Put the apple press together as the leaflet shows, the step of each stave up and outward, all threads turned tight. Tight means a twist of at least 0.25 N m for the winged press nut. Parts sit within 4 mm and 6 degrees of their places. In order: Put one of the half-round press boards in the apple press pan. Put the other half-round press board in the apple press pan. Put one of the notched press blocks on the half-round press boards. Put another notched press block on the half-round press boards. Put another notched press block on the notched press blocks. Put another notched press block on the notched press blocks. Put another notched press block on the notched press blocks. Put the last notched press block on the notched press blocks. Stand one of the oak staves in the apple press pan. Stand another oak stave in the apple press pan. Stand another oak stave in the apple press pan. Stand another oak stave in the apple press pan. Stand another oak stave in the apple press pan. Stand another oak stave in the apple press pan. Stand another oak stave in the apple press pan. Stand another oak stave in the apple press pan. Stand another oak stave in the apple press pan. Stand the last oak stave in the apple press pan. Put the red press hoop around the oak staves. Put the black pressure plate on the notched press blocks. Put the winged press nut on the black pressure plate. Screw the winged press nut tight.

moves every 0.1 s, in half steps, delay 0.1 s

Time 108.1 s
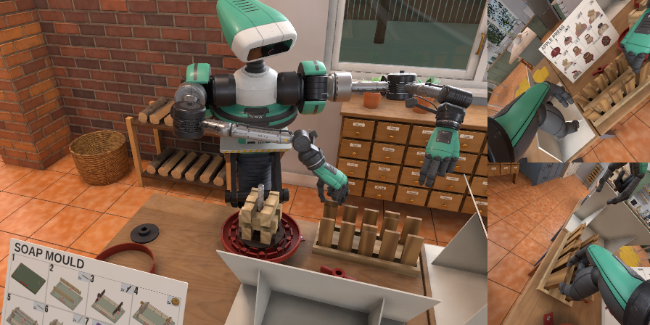C531 R562664476500600500594500467020t515522624i516572625m506544567r491540559l479539554e457605498 L621636461500600500548500588036t515478625i524428626m507427626r490460566l479461560e635607562

R496438500e492470503
R489416491e487464505
R478400481m500501498r499501499l500501499
R459396464
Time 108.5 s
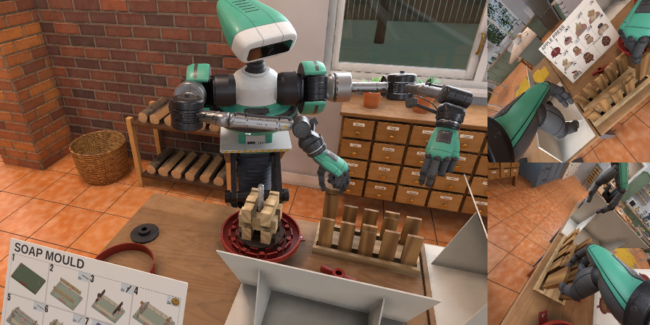C531 R561650475500600500594500467020t515522624i516572625m506544564r491541558l479540552e454598499 L621636461500600500548500588036t515478625i524428626m507427626r490460566l479461560e635607562

R443404448
R427424429503500499500m500501499r500501499l500501499
R418444419505500498500
R415472411511498496500e470512499
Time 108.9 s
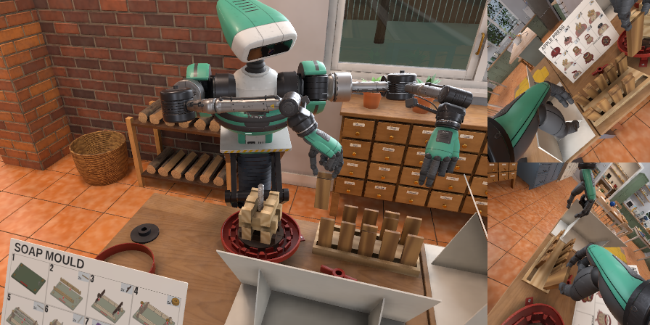C531 R548632463501600501594500467021t515522624i516572625m506545563r490542557l478541551e446596499 L621636461500600500548500588036t515478625i524428626m507427626r490460566l479461560e635607562

R416494405513498495500e481520498
R418522405515498496500e496532494
R417542412515498496500e503538493
R412558427515498496500e495540496
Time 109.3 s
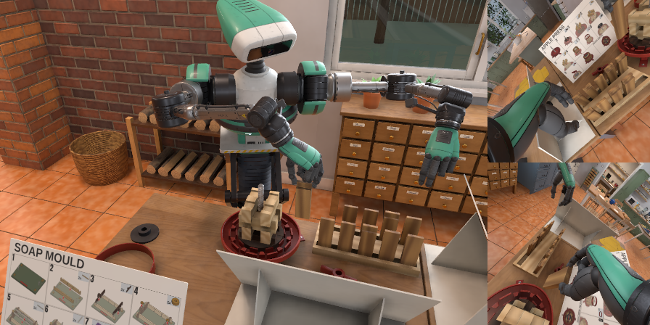C531 R531633445504599510595500468021t515522624i516572625m506545562r490542556l478541551e444602499 L621636461500600500548500588036t515478625i524428626m507427626r490460566l479461560e635607562

R405562444515500496500e483538499
R401562471512500497500e462538502
R407556491511498496500e451536506
R427544506507498499500e449528512
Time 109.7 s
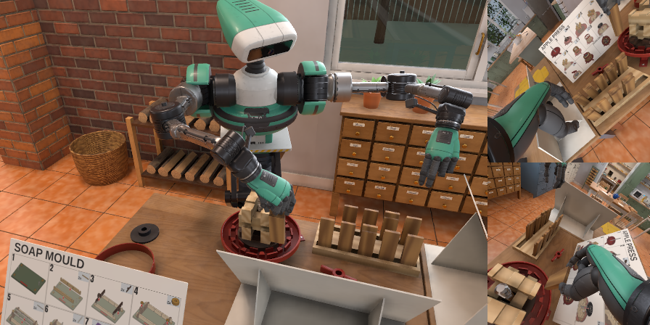C531 R512645435507598520595500469021t515522624i516572625m506545562r490542556l478541551e437610499 L621636461500600500548500588036t515478625i524428626m507427626r490460566l479461560e635607562

R448534514504500500500e456520511
R467522514
R478514510
R485510509t503518496r500501499
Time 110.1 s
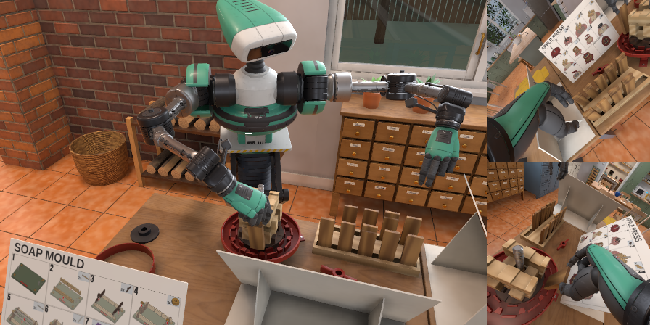C531 R502652438508597523595500469021t515522624i516572625m506545562r490542556l478541551e429613501 L621636461500600500548500588036t515478625i524428626m507427626r490460566l479461560e635606562

R490506507
R494504504
hold
hold
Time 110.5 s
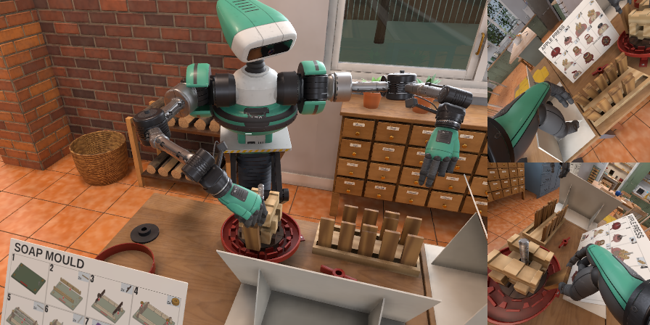C531 R500653439508597523595500469021t516522624i516572625m506545562r490543556l478541551e428614502 L621636461500600500548500588036t515478625i524428626m507427626r490460566l479461560e635606562

hold
R501506503
R499510502
R497512497
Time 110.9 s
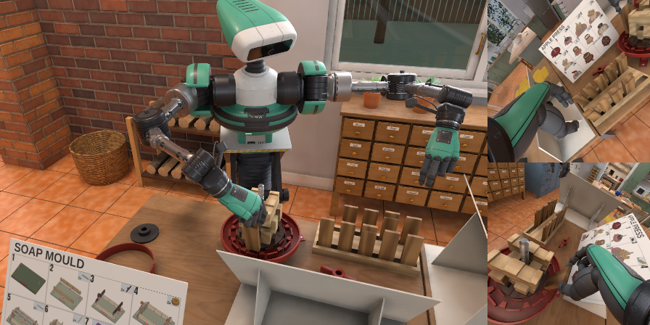C531 R500654439507597523595500469021t516522624i516572625m506545562r490543556l478541551e427614502 L621636461500600500548500588036t515478625i524428626m507427626r490460566l479461560e635606562

R496506494497500501500
R502504505490500502500
R505504518484500506500t501517496
R508508526481500507500
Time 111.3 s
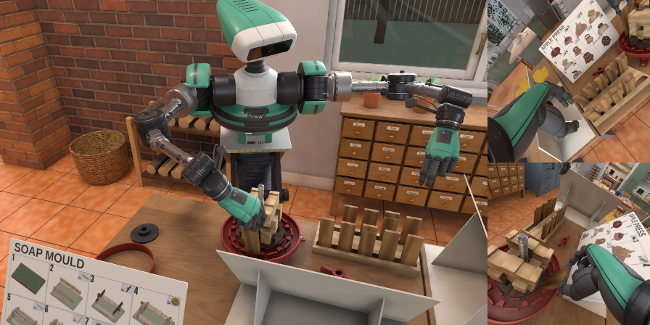C531 R500656439506598519595500469021t516522624i516572625m506545562r490543556l478541551e425615503 L621636461500600500548500588036t515478625i524428626m507427626r490460566l479461560e635606562

R508508526482500505500
R506512520485500504500
R504512515488500503500
R503508508
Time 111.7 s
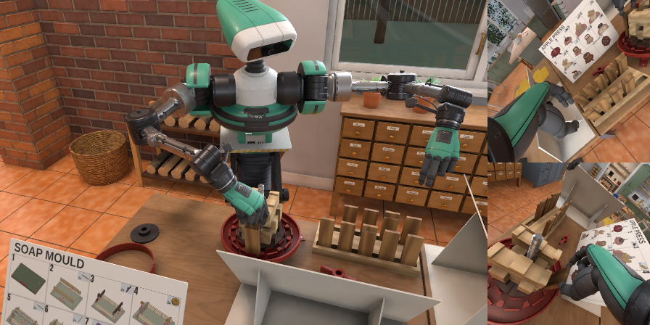C531 R501658443502600507595500469021t516522624i516572625m506545562r490543556l478541551e419615506 L621636461500600500548500588036t515478625i524428626m507427626r490460566l479461560e635606562

hold
R499500502
hold
Lm500501499
Lt500504500i499495501m499505497
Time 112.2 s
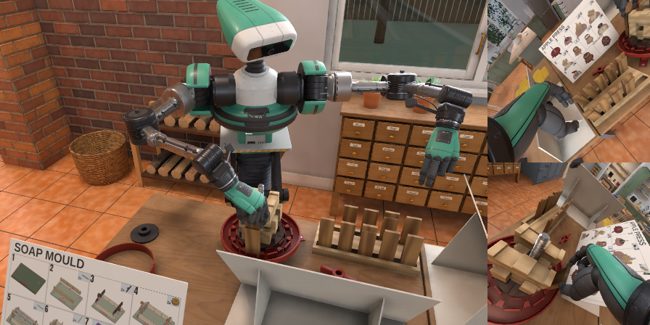C531 R501659444502600505595500469021t516522624i516572625m506545562r490543556l478541551e419615506 L621636461500600500548500588036t515478625i524428626m507427626r490460566l479461560e635606562

Lt500514502i497484502m498517486
Lt500525500i496474500m499526469
Lt500527498i495474497m500522461
Lt500520497i494484496m501511469
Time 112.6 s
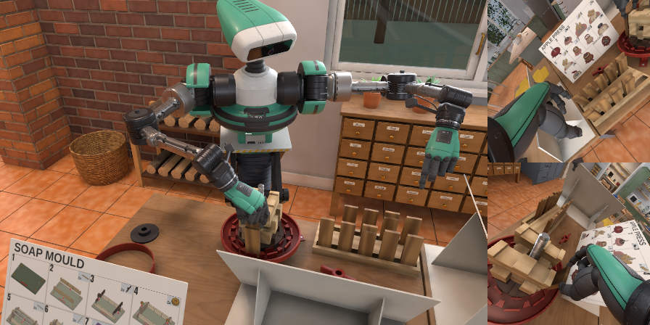C531 R501659444502600505595500469021t516523624i516572625m506545562r490543556l478541551e419615506 L621636461500600500548500588064t515506625i519398625m505456587r490460566l479461560e635606562

hold
Lm501501494
Li499499500m500499496
hold
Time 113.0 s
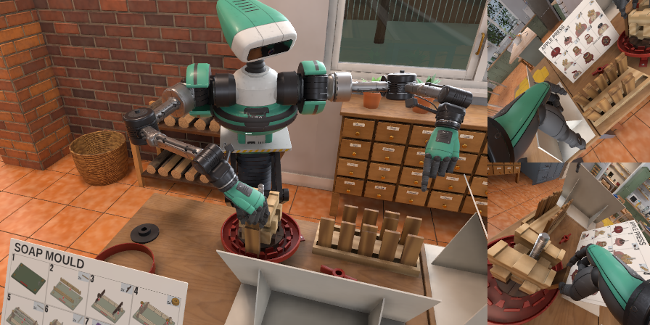C531 R501659444502600505595500469021t516522624i516572625m506545562r490543556l478541551e419615506 L621636461500600500548500588071t515512623i515394624m506457577r490460566l479461560e635606562

Rt500517496 Lm500499498
hold
Rt500513497i501487497 L497500501t500492502i500502501
Rt500504499i500495499 L480502500500502500500t500486502i500508502
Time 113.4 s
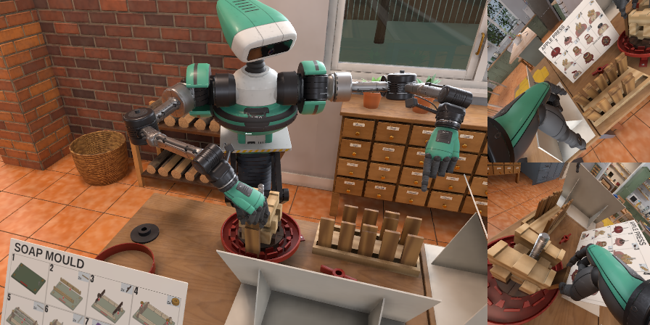C531 R501659444502600505595500469021t515522624i515572625m506545562r490543556l478541551e419615506 L621636461500600500548500588067t515508624i515396624m506456575r490460566l479461560e635606562

Rt501499500i500501500 L461506498500508500500t500484501i500512501
Rt501499500 L443510496500520500500t500489500i500511500
Rt501498500i501502500 L430514495500536500500t500491500i500507499
Rt500498500i500502500 L417518493500550500500t500489500i500508500
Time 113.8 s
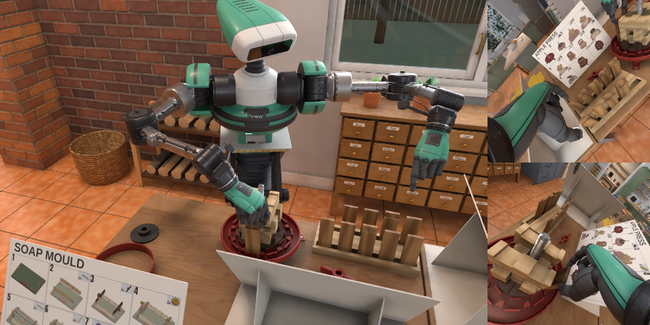C531 R501659444502600505595500469025t516520624i515574625m506545562r490543556l478541551e419615506 L610638460500600500559499580046t515494625i515410625m506456575r490460566l479461560e635606560

R500498500t500497500i500503500 L409522492498560499500t500489500i500512500e489488451
R499484497 L408526494499566502500t500497500i500511500e485488447
R498470495t500498500i500501500m500499504r500499504l500499501 L408526495499566502500t500498500i500504500e480486438
R494466493m500498507r500499503l500498505e504480495 L409534498500566500500t500498500i500503500
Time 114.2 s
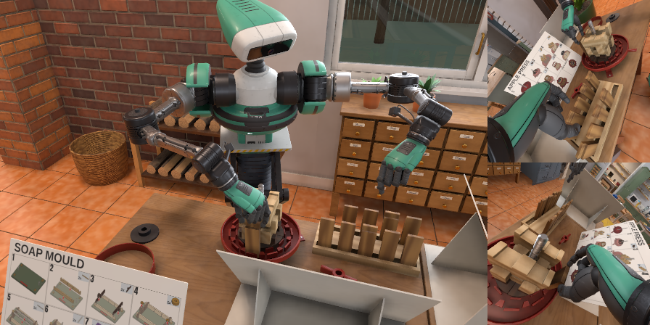C531 R501656443502600505595500469028t516518624i515577625m506545563r490543556l478541551e419614506 L591644459500600500589500546032t515485625i515421626m506456575r490460566l479461560e631604549

R488466492m500498507r500498506l500499504 L409536496500568500500
R464468497m500500506r500499504l501499506 L410540494499568502500t500497499i500507499m500500499l500500499
R438470505m500500505r500500504 L411540493499566502500t500499500i500501500l500499500
R407468511r500500503l501500504 L416538491500560500500l500499500
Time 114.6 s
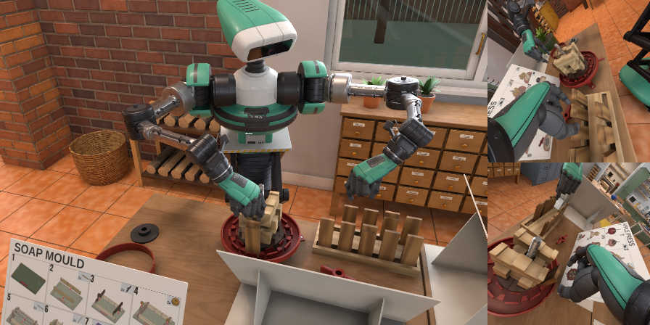C531 R494649443502600505595500469028t516517624i515577625m506543572r490541563l479539558e416611508 L573652458500600500600500500026t515482624i515426625m506456574r490460566l479461559e624604533

R388466515t499500500l500500502 L424534489500554500500t500501500m500500501l500500501
R375470518r500500502e434490549 L436532491500540500500l500501500
R372474521500504500500r500499501e432490557 L446528493500528500500
R371476523499522502500r500499501e428492571 L460522495498514499500
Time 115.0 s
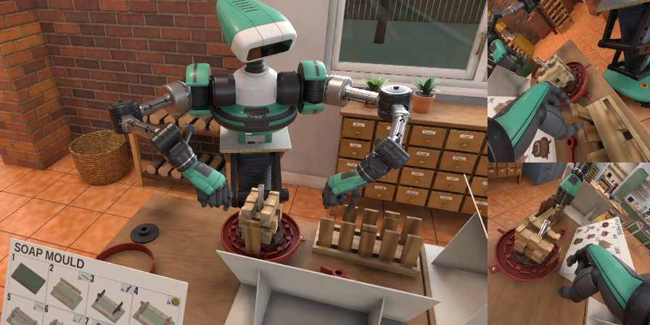C531 R470643446502600505595499468028t515517624i515577625m506543574r490541565l479539560e402610518 L559659456500600501595500469028t515483624i515424626m506456575r490460566l478461560e614606521

R370480524499542502500e427494583 L473516497498506499500
R370480524497556503500e430494596 L486506498
R372482525497562503500e440494598
R377480525498562504500
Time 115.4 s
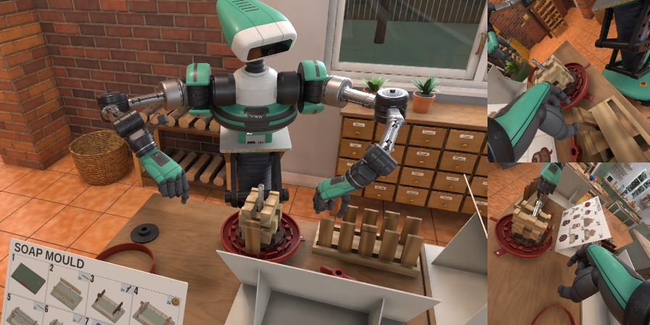C531 R443639451502600501577499437028t515517624i515577625m506543574r490540566l479539560e387609537 L555661456500600500594500467028t515483624i515424626m506456575r490460566l478461560e611607519

R383482526498556504500
R402486521498542504500
R425488514499526502500
R449492510500512500500
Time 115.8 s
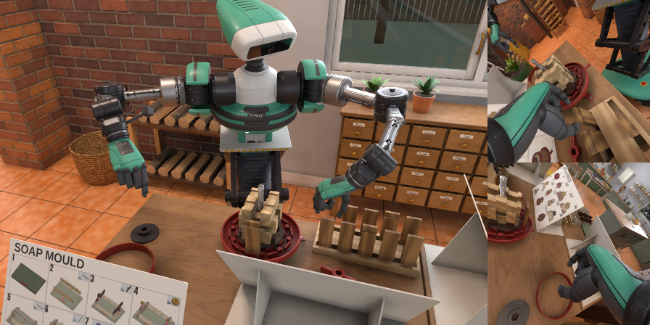C531 R423636455501600500554499416028t515517624i515577625m506543574r490540566l479539560e382608551 L555661456500600500594500467028t515483624i515424626m506456575r490460566l478461560e611607519

R468496507
R484498506
hold
R500500500
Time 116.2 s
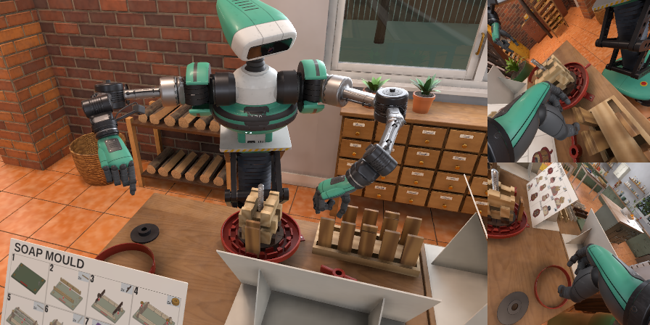C531 R419636457501600500552499415028t515517624i515577625m506543574r490540566l479539560e381608554 L555661456500600500594500467028t515483624i515424626m506456575r490460566l478461560e611607519

hold
L500502500
L499514502
L499526502502502501500
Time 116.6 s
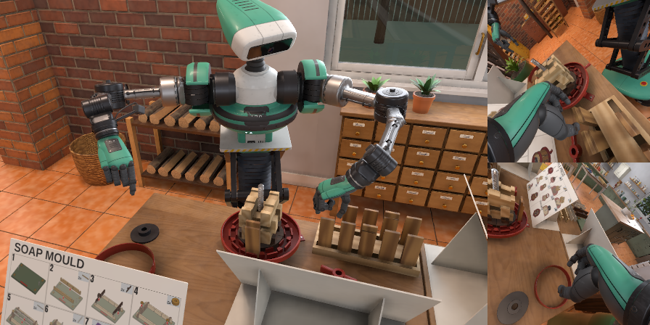C531 R419636456501600500553500415028t515517624i515577625m506543574r490540566l479539560e381608554 L555662456500600500594500467028t515483624i515424626m506456575r490460566l478461560e611607519

L499530502
L498524499
L500514500
hold
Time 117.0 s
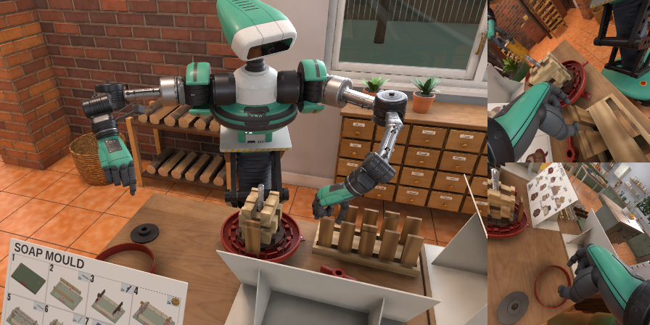C531 R419636456501600500553500415028t515517624i515577625m506543574r490540566l479539560e381608553 L555667456500600501594500466028t515483624i515424626m506456575r490460566l478461560e611609519

hold
hold
Lt500495500i500505500
hold
Lt500495500i500506500
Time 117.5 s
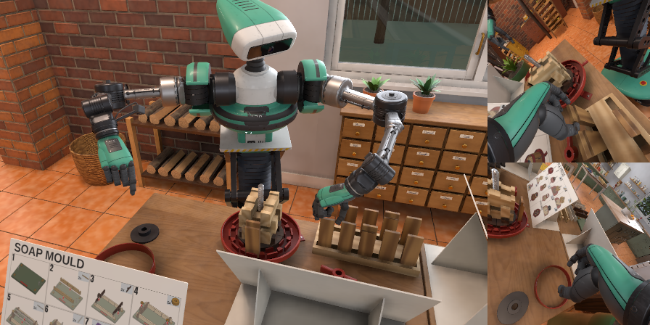C531 R419636456501600500553500415028t515517624i515577625m506543574r490540566l479539560e381608553 L555667456500600501594500466024t515481624i515426626m506456575r490460566l478461560e611609519

Lt500499500i500502500
Lt500493499i500508498m500500498r500500499l500499499
Lt501486497i502514496m500500497r500500497l501500497
Lt501482496i502517496m500500497l501499497
Lm500500497r500500497
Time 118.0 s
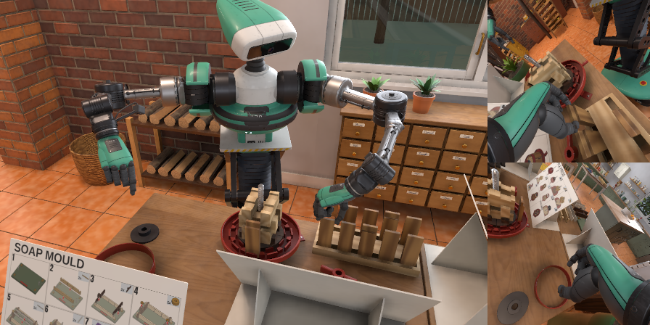C531 R419636456501600500553500415028t515517624i515577625m506543574r490540566l479539560e381608553 L555667456500600501594500466021t515479624i516429625m506456572r490460563l479461557e611609519

Lm500500497r500500497l501499498
L500496500i502517496m500500497l500500498
L500486500m500500497r500500497l500500498
L499472502
